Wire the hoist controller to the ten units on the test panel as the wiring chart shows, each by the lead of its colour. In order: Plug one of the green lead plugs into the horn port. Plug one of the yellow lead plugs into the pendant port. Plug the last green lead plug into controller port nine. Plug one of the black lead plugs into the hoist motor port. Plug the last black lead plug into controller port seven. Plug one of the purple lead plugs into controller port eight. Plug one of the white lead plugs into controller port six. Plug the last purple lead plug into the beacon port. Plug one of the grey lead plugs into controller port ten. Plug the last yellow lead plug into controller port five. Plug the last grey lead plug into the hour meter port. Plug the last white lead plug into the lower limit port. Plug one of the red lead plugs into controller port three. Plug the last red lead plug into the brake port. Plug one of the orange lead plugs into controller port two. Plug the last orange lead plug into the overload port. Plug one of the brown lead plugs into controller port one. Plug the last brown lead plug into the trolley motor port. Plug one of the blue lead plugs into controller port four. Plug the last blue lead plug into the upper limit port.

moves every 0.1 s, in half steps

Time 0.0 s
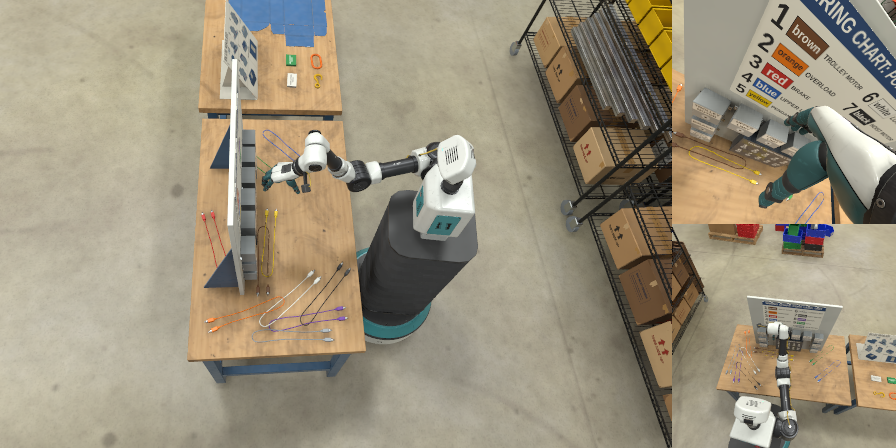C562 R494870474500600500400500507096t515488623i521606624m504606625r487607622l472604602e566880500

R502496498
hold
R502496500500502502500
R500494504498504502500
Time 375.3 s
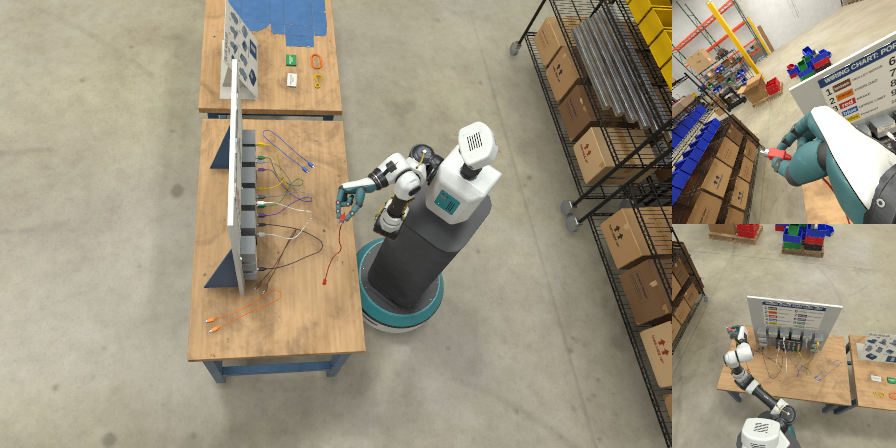C562 R542811419471539413405500532003t516533624i516557625m506545563r490543556l478542551e593870445

R506500472500488500500t503521492i505476489
R508504440500478500500t503519494i504479491
R510510419500470500500t502517495i503480492
R513512411500466500500t502516495i503482493
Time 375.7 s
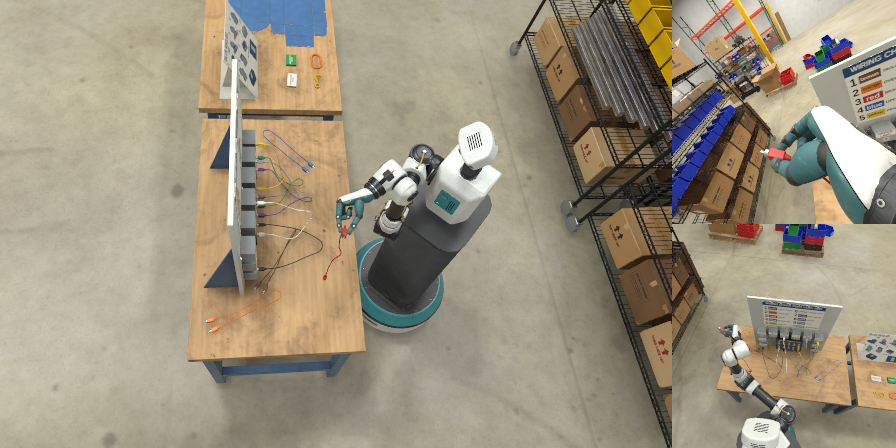C562 R543813406486539409401500515004t515532624i516556625m506545563r490543556l478542551e593872445

R513518411500464500500t502516495i503483493
R512526413500466502500t502515495i503484494
R510538419498468502500i503485494
R512552423498470500500t502514496
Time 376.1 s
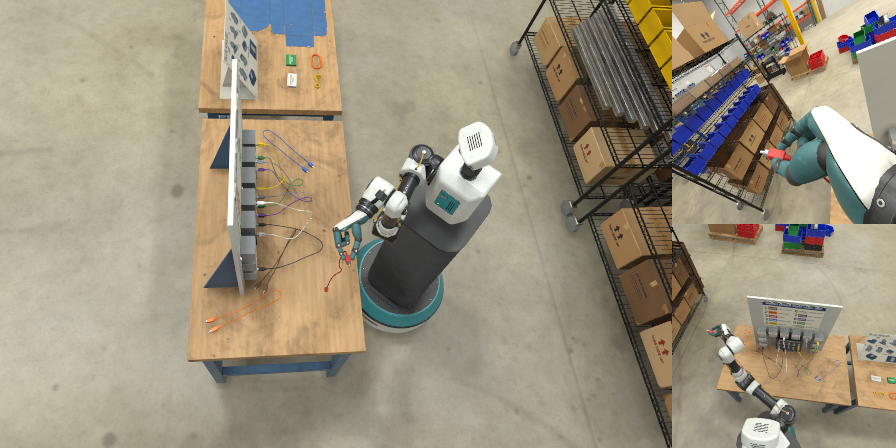C562 R546820388508539408400499491004t516532624i517557626m506545563r490543556l478542551e592876445

R509564432500474500500
R508572444500478500500
R503576462500484500500
R493574483500492498500i501486495
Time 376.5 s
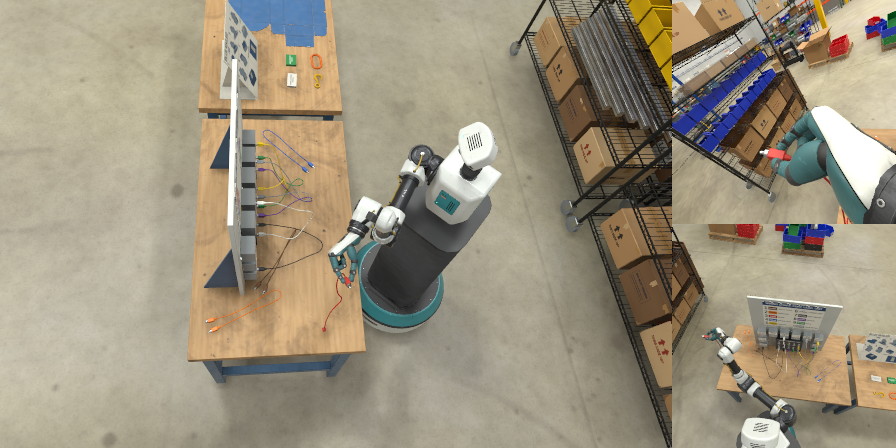C562 R547834378520539410402500478004t516532624i517556626m506545563r490543556l478542551e593887446

R476564526500506496500
R461550567502518494500
R453542591504526494500
R455542593504530494500
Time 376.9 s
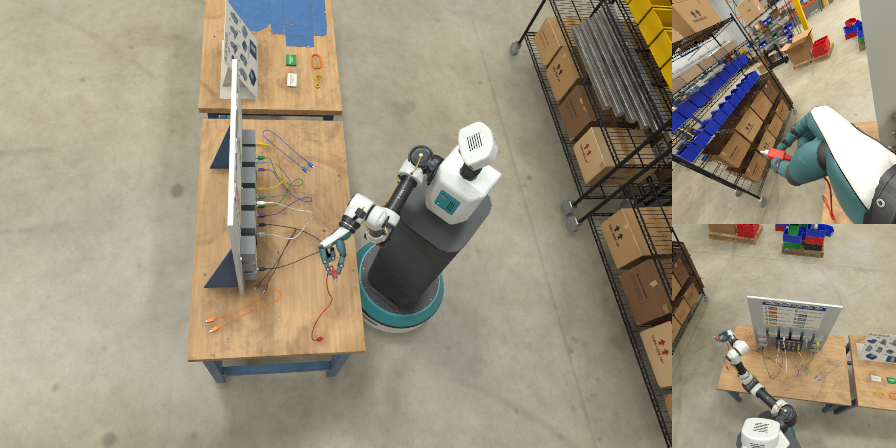C562 R538846389512540409401504488004t516532624i516557626m506545563r490543556l478542551e590899451

R457544591502530494500
R459544589502530494500
R461544591504530494500
R463544594504532494500
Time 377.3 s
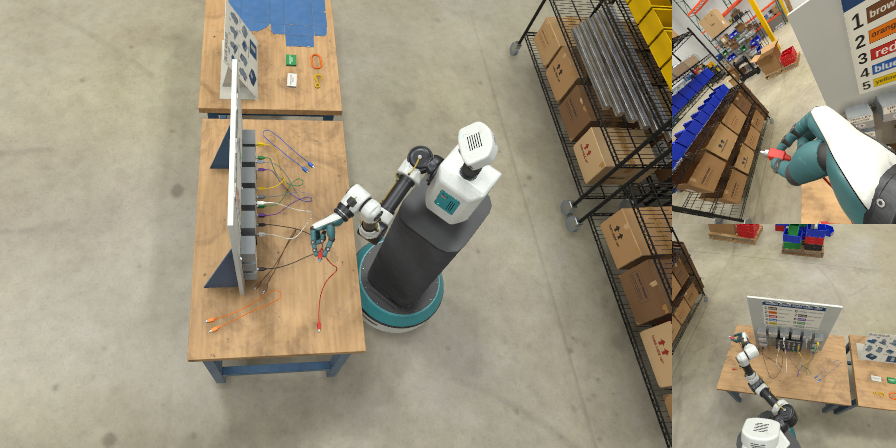C562 R527857410492542409401509513004t516532624i516557626m506545563r490543556l478542551e585909458

R465544594504532494500
R467546592504532494500
R469546590504532494500
R469548592504534494500
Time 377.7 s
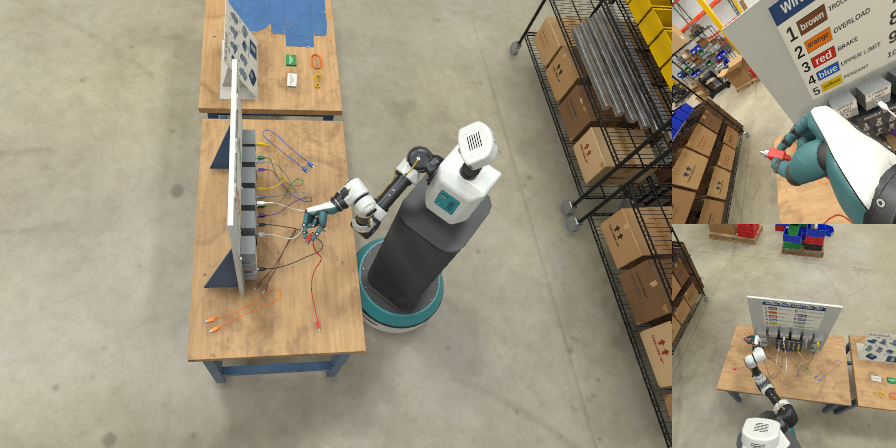C562 R520867428475544414406512533004t516532624i516557626m506545563r490543556l478542551e580919469

R471550592504534494500
R473548590504534496500
R475552588506536496500
R477554589506538494500
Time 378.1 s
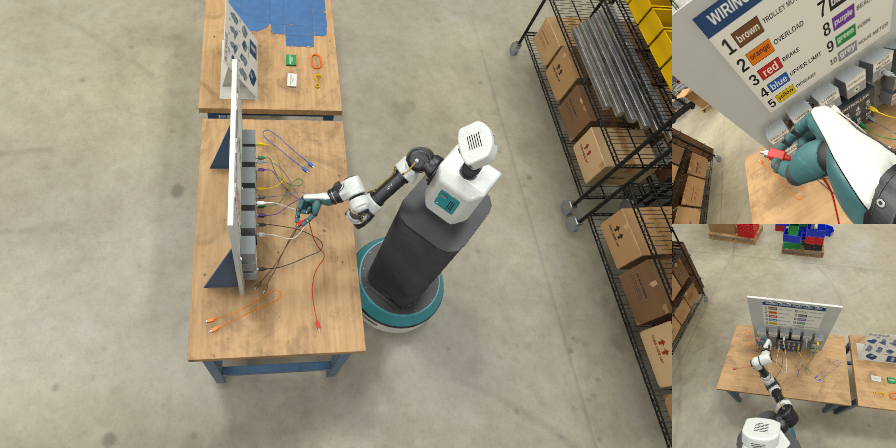C562 R512880450454549426420514559004t516532624i516557626m506545563r490543556l478542551e576928484

R478556585506536494500
R478560585507536492500
R480566583507536492500
R482568581507536492500
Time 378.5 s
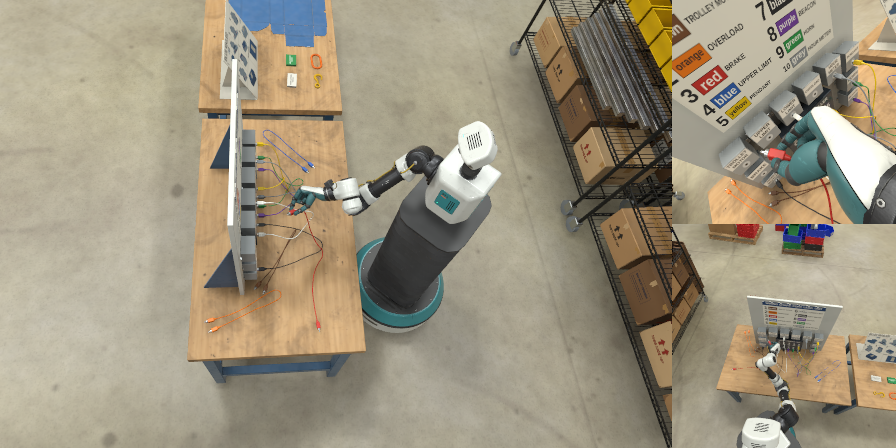C562 R506894468439554442439514578004t516532624i516557626m506545563r490543556l478542551e575935503

R482572575507536492500
R483574571507536492500
R483580567505534490500
R481582563505532490500
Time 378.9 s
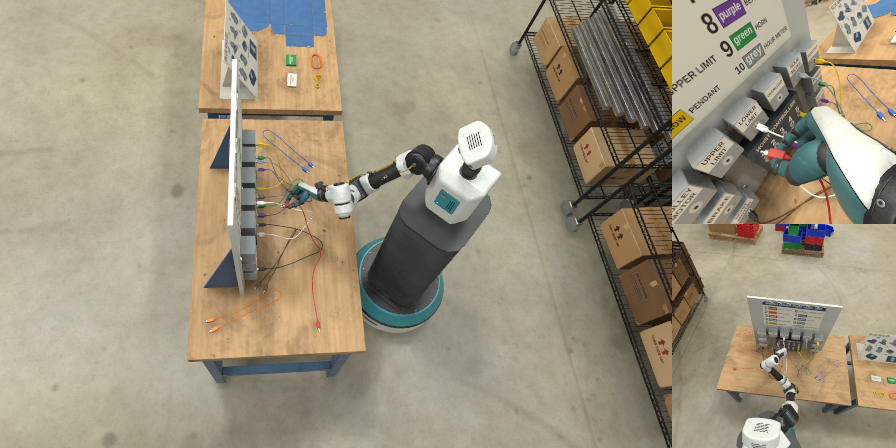C562 R502911484430560460461514591004t516532624i516557626m506545563r490543556l478542551e576938521

R480588561503530488500
R478588555501528488500
R476592548497524488500
R473596542495522488500
